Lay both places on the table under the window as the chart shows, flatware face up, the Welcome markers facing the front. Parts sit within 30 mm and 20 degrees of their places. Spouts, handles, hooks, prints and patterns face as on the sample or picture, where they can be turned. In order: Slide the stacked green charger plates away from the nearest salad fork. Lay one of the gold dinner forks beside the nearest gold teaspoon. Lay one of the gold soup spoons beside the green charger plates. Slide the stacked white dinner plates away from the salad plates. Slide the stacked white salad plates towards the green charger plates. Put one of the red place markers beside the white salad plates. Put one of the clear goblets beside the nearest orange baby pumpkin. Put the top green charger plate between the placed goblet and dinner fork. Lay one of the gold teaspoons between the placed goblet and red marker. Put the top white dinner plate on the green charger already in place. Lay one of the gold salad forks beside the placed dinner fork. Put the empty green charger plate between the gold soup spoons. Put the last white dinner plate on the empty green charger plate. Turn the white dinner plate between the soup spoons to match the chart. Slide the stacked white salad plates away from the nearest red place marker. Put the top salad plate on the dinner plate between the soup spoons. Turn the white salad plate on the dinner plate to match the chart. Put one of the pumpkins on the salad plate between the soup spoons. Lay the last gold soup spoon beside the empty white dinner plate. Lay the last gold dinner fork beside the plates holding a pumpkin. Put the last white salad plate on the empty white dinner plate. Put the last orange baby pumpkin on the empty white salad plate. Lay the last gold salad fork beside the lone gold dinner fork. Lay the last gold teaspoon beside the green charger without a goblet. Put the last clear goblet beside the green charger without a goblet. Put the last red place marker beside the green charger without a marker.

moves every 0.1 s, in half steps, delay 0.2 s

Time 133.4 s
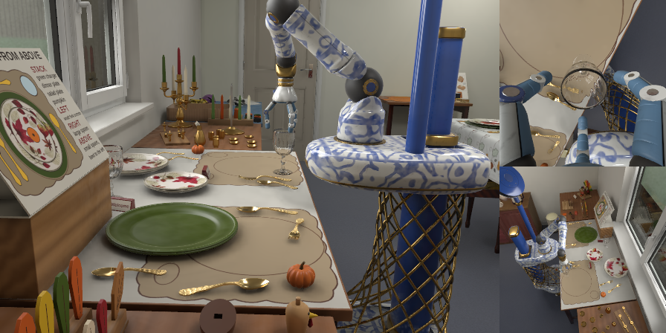C515 R529574672499600499598501482103t500441647i552529647m448530647e519471602

R500544500i497499500m502499500
R500522500t500503500i494497500m506497500
Rt500501500i501500500m499500500
R500500500i502501500
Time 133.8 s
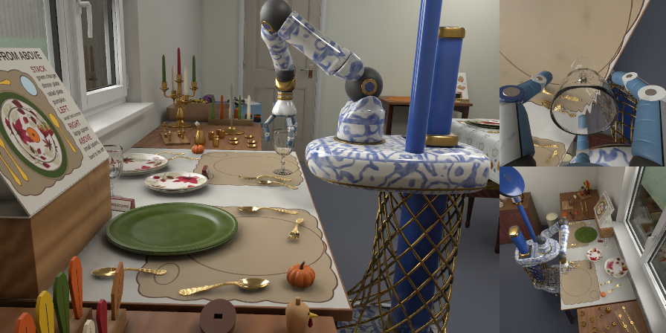C515 R529582672499600499598501482098t500441647i548528647m452528647e516475606

hold
Rt500502500i497499500m502499500
Rt500505500i496498500m504498500
hold
Rt500503500i496498500m504498500
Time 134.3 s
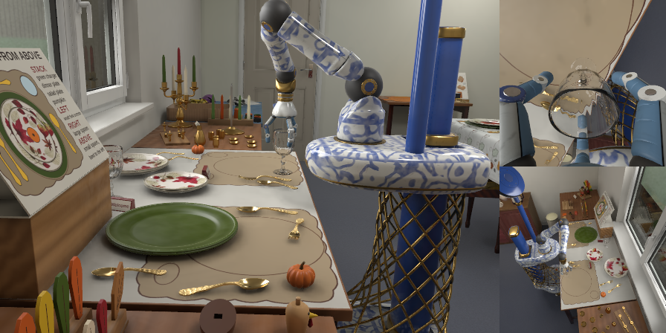C515 R529582672499600500598501482096t500443647i548528647m451528647e516475606

Ri496498500m504498500
Rt500501500i496498500m504498500
Rt500503500i496497500m504498500
Ri496497500m504498500
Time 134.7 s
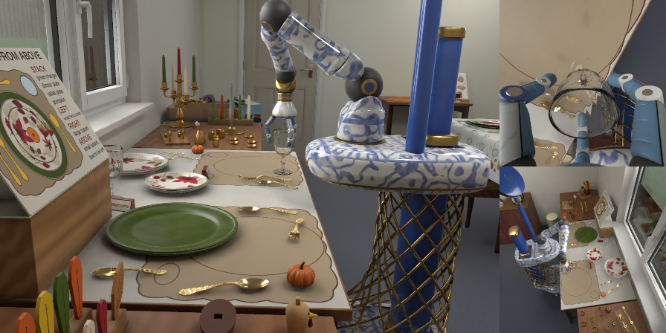C515 R529582672499600500598501482085t500448647i542525647m457525647e516475606

Rt500504500i496497500m504498500
Rt500505500i499500500m500500499
Ri500501500
Rt500505500m499500500
Rt500505499
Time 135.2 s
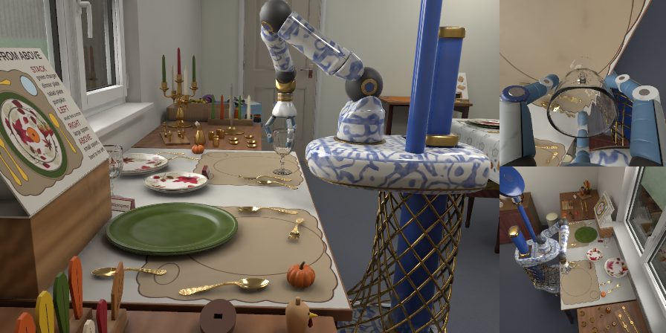C515 R529582672499600500598501482079t500453647i540523647m459524647e516475606

Ri493496499m507496500
R500496500t500508498i486492497m515492497
R500486500t500512497i481489495m520489495
R500470500m519490496
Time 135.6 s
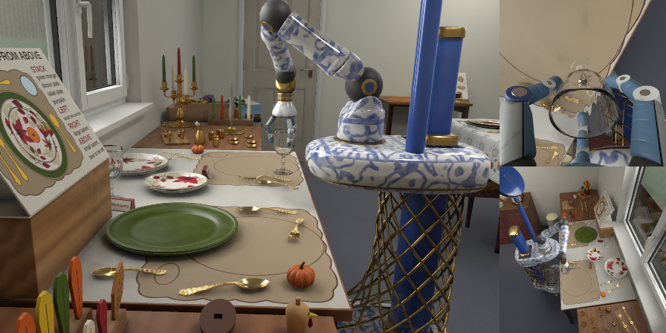C515 R529582672499600500598501482076t500456647i540523647m458524647e516475606

R500446500i482491496
R500426500t500512498i482492496
R500426500
R500442500
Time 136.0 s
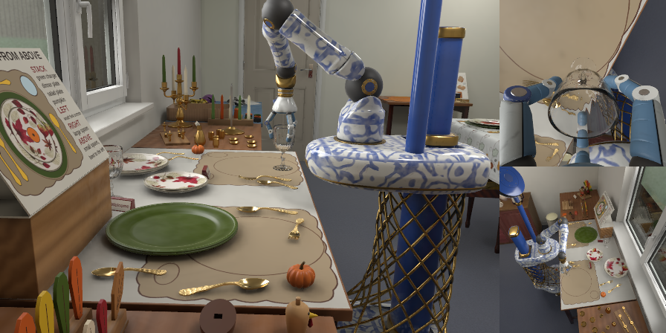C515 R529572672499600500598501482074t500457646i539522646m460523646e520470602

R500468500e505496486
Re497504493
hold
hold
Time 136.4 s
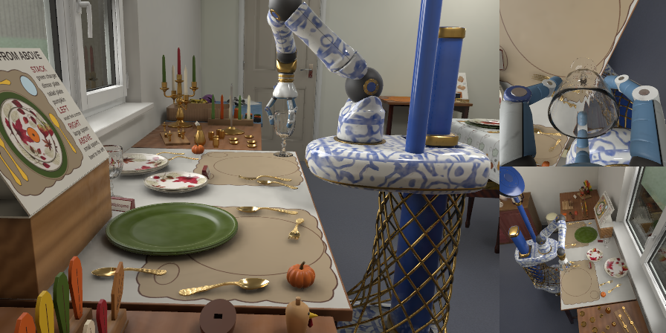C515 R529564672499600500598501482074t500457646i539522646m459523646e522468599

B500499500
B503492500
B507479500
B513465500
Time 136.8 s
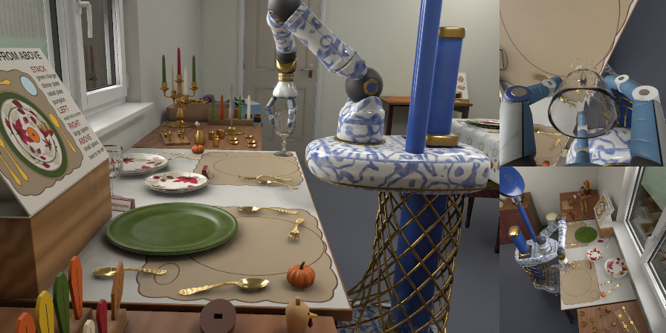C515 R529564673499600500598501482074t500457646i539522646m459523646e521468600

R499500504500500500500 B517453500
Ri481493496 B519446500
B519444499
B519447499
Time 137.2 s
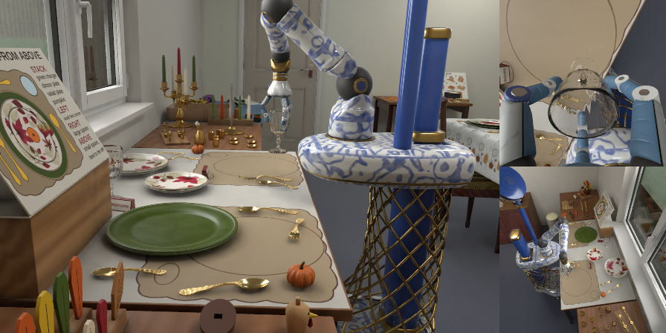C515 R522564691499600500598501482074t500457646i539522646m459523646e515468617

R500498500 B516455500
B512466500
B507480500
hold
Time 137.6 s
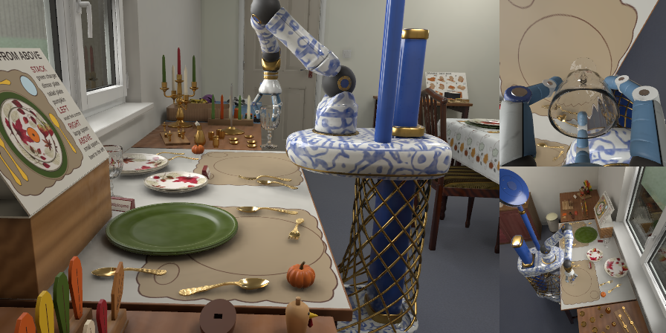C515 R516565711499600500598501482074t500457646i539523646m459523646e508468637

hold
hold
hold
hold
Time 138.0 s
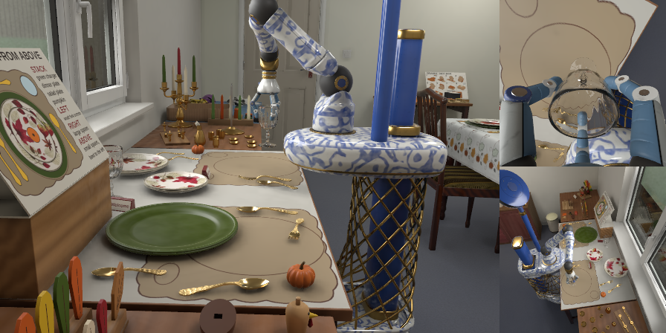C515 R515564712499600500598501482074t500457646i539523646m459523646e508468638

hold
R483494513
R462492529
R436490545
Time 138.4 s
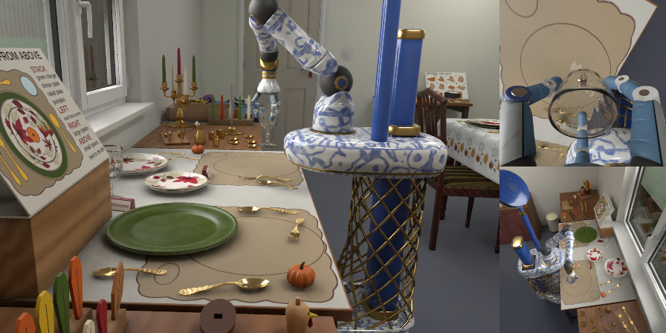C515 R513564714499600500598501482074t500457646i538523646m459523646e507469639

R420490553t500511498m520491496
R409492558
R403496559
R399502555e470552548
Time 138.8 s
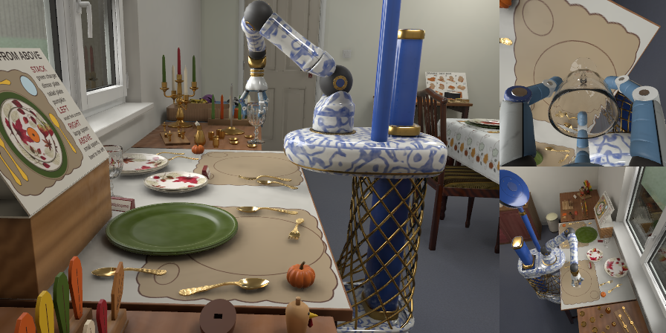C515 R496562725500600500598500482074t500457646i539523646m459523646e502475646

R397506551
R397510547
R400516543
R410536536
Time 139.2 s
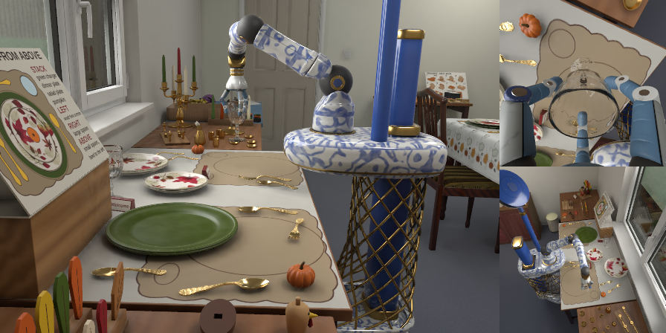C515 R478563734500600500598500482074t500457646i539523646m459523646e497486657

R425558529
R454566519
R480562508e489542512
R497546500
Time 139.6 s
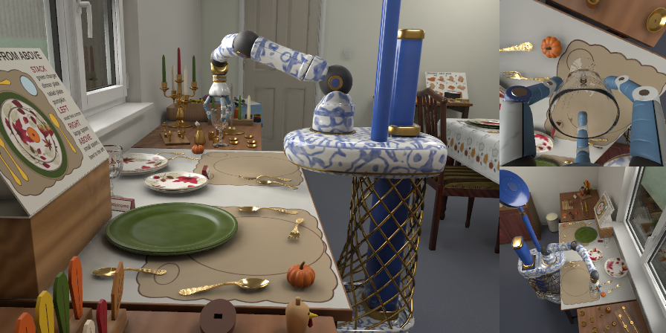C515 R462574740500600500598500482074t500457646i539523646m459523646e494498667

R500530500
R500512500
hold
hold
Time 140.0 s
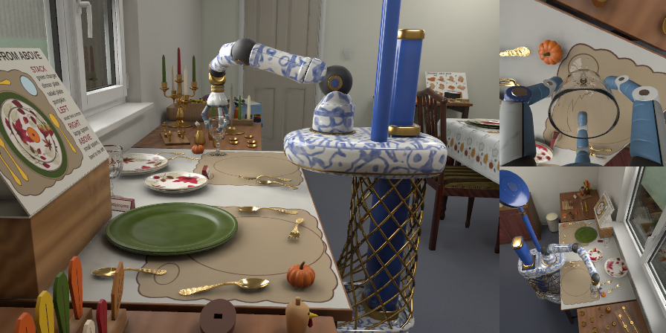C515 R462581740499600500598501482074t500457646i539523646m459523646e493502667

Ri481493496m520492496
R502500501t500508499i486495498m515494498
R502500501498498499500t500503500i495498500m505498500
Rt500499500i501500500m499500500
Rt500499500i501500500m499500500
Rt500498500i501501500m499500500
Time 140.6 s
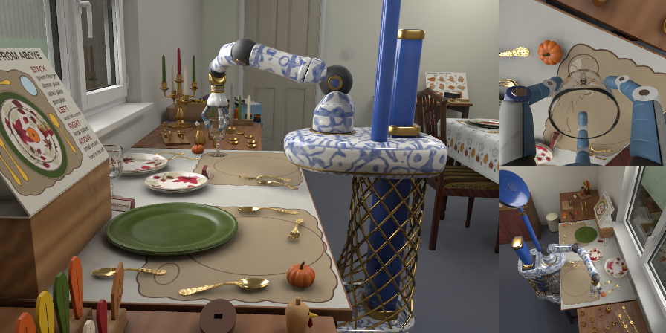C515 R462581740500600499598500483076t500456647i540523647m458524647e493503668

Rt500498500i502501500m499501500
Rt500493500i505503500m495503500
R500498500t500488500i509505500m491506500
R500496500t500489500m492504500
R500484500m497502500
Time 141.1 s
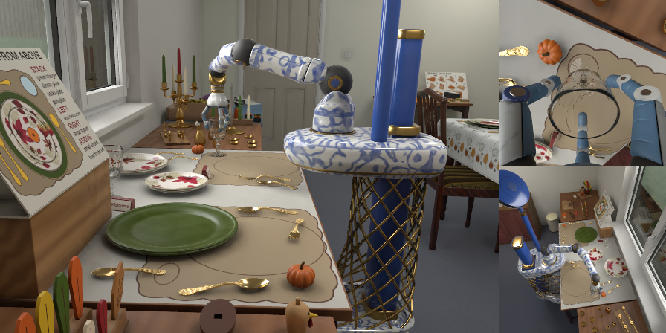C515 R462581740500600499598500483090t500449647i545526647m453527647e493503668

R500470500
R500452500
R500440500
R500432500
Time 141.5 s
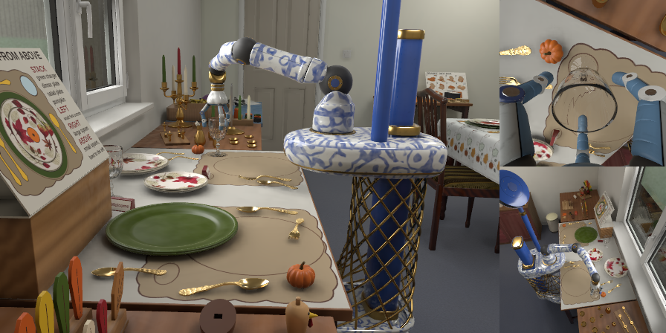C515 R462577740500600499598500483100t500442647i549529647m449529647e494500667

R500434500
R500446500
R500460500
R500480500
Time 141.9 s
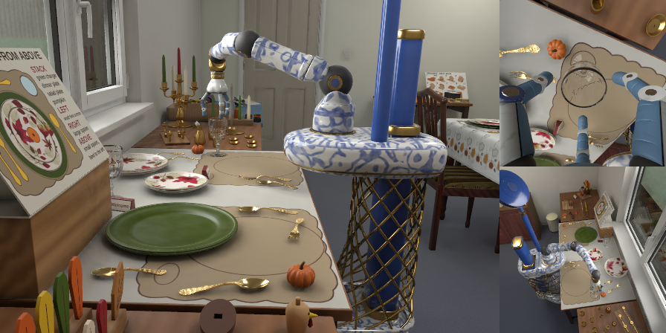C515 R462564740499600499598501483100t500442647i550529647m449529647e496494667

R500492500
hold
hold
hold
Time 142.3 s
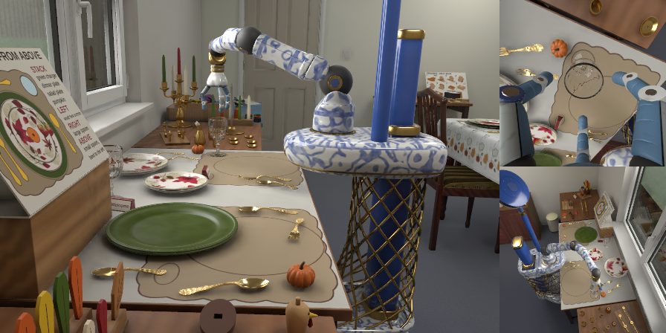C515 R462560740500600499598500483100t500442647i550529647m449529647e497492667

B496506500
B489514500
B482524500
B477530501
B475533501
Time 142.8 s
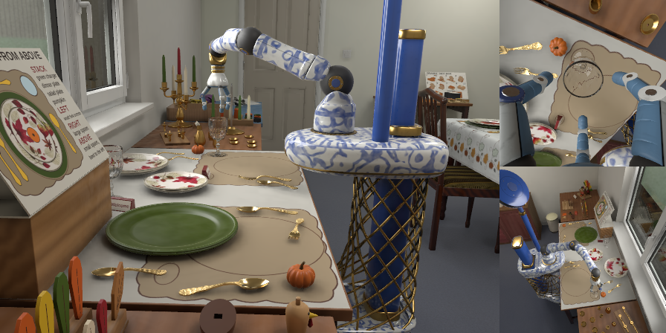C515 R464560736500600499598500483100t500442647i550529647m449529647e501493662

B476531501
B481526500
B487517500
R499502502
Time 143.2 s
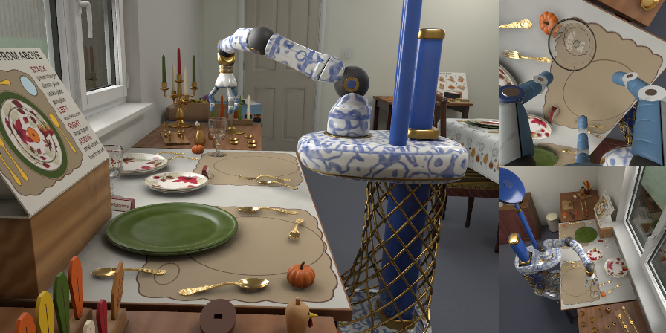C515 R474560723500600499599500483100t500442647i550529647m449529647e510492649

hold
hold
hold
hold
